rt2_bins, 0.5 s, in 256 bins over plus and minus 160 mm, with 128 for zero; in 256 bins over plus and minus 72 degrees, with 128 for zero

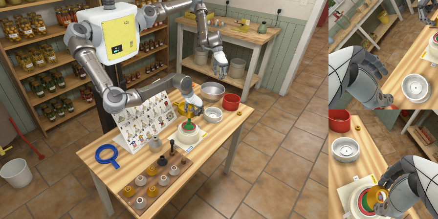R 579 95 193, -28 -3 -96, 78 57 -25, 39, tips 14 23 134, 25 76 135, 7 80 135, -11 45 64. L 542 408 282, 0 0 -100, -91 41 0, 42, tips 14 -21 134, 26 -80 135, 7 -80 135, -11 -44 71. Base. Camera 1123 -688 971, -54 56 -63, 72 69 -1

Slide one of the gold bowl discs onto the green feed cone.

0 128 128 90 127 128 128 195 128 128 128 128 128 128 128 128 128 128 128 128 128 128 128 128 128 128 150 128 128 128 128 128 128 128 128 128 128 128 128 128 128 128
